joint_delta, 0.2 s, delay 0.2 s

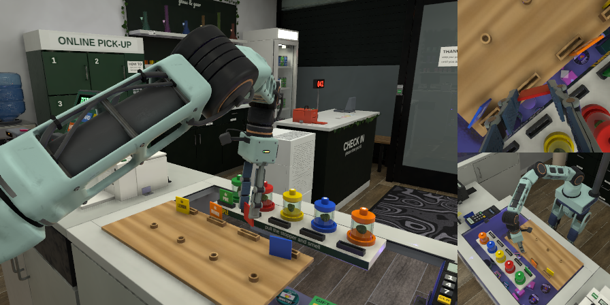R joints 15 60 51 59 -37 82 -126, 632 107 89, -12 6 -99, 45 90 0, 50. Torso joints 432. Base. Camera 53 -353 420, 72 65 -25, 67 -74 -1

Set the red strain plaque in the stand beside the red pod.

R488474450505566443850494
